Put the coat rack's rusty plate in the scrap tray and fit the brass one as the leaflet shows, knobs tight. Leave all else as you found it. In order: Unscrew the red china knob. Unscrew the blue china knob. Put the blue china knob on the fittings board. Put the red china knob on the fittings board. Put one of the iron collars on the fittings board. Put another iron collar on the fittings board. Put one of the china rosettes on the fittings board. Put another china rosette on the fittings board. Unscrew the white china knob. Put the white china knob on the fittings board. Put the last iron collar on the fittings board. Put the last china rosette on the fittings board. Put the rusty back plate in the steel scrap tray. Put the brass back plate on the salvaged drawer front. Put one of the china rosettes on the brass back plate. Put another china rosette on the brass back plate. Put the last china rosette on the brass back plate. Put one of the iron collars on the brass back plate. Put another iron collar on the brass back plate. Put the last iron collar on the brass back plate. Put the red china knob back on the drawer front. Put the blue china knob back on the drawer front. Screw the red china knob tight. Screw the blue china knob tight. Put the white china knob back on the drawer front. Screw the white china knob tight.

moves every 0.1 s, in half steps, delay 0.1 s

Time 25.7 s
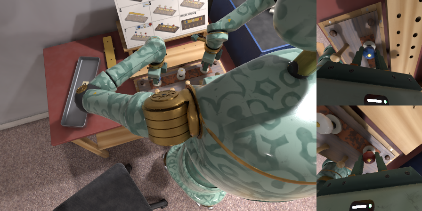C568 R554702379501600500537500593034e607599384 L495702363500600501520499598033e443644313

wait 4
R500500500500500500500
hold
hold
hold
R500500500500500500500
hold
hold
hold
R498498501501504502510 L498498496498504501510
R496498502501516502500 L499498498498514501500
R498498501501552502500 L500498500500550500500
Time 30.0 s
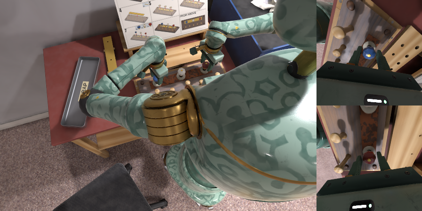C568 R553702379500600500459500591044e624635380 L495701363500600500451500587043e445648311

R499500498500522500500 L502500499500524500500
hold
R500500500500500500460 L499500498500500500460
R500498500500500500460 L499498498500498500460
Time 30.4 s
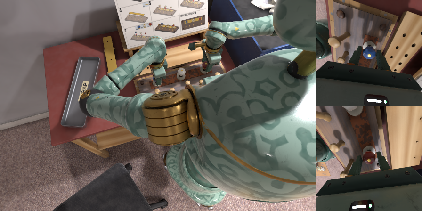C568 R553702379500600500477500597044e625638378 L495701363500600500469500595043e445648311

R500498500500500500467 L500498500500498500460
L500498500500500500490
R500498500500492500500 L500498500500492500490
R500498500500454500500 L500498500500454500490
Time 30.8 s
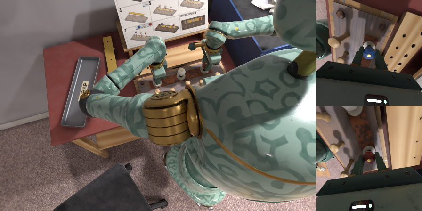C568 R553702379500600500477500597033e625638378 L495701363499600500468500595033e445648311

R500498500500412500500 L500498500500414500500e500500500
R500498500502394499500 L500498500500394500500
R499498498502390499500 L500498500501390502500
R501498497502390499500 L500498500501390502500
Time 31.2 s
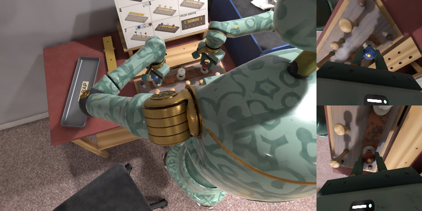C568 R553702379500600500424500565033e624633381 L495701363500600500418500558033e445648311

R501498497502390499500 L500498500501390502500
R501498497503390501500 L498498501501390502500e500500500
R501498497501390502500 L498498501501390502500
R503498497500390500500 L498498501501390502500
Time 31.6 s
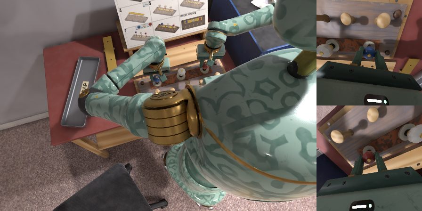C568 R553702380500600500400500498033e622626383 L495701363501600500401501490033e444647311

R503498497500390500500 L498498501499390503500
R503498497502390499500 L498498501499390503500
R504498498502390499500 L496498500499390503500
R504498498500390500500 L496498500499388503500e501498502
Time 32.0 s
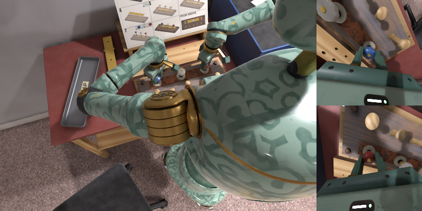C568 R553702379500600500441500419033e619619385 L496701363501600500448501414033e444646311

R505498497502390499500 L496498500499390503500
R506498499502390499500 L496498500499390503500
R504498500502390499500 L497498499497390503500
R505498502502390499500 L497498497497390503500
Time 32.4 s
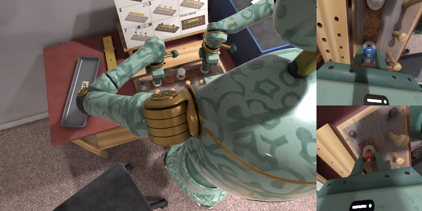C568 R553702379500600499519499402033e616613385 L496701363501600501528501404033e444645311

R505498502502390499500 L497498497497390503500
R505498502504390498500 L497498497498390501500e501500502
R503498503504390498500 L497498497498390501500
R503498503504390500500 L497498497498390501500
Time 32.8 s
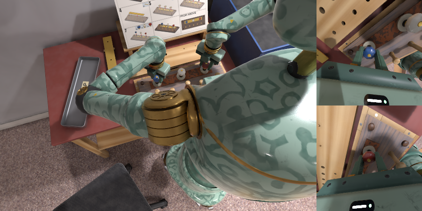C568 R553702379500600499579499439033e613608386 L495701363501600501584500446033e443645312

R503498503504390500500 L498498496498390501500
R502498504504390500500 L498498496498390501500
R502498504503390501500 L498498496498390501500
R500498504503390501500 L498498496498390501500
